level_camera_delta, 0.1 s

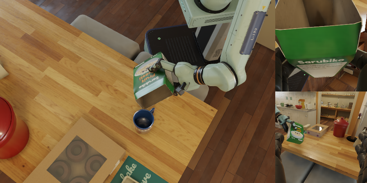R -66 591 1002, -18 11 -98, -98 -1 18, 152, tips 0 -92 177, 15 90 178, -15 90 178. L 107 815 441, -64 69 33, -58 -72 39, 63, tips 0 44 176, 15 -41 178, -15 -41 178. Camera 985, 3 91 42, 100 -3 0

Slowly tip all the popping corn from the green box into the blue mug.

R500500500 L499498500502499500485t500469491i500525494m500525494
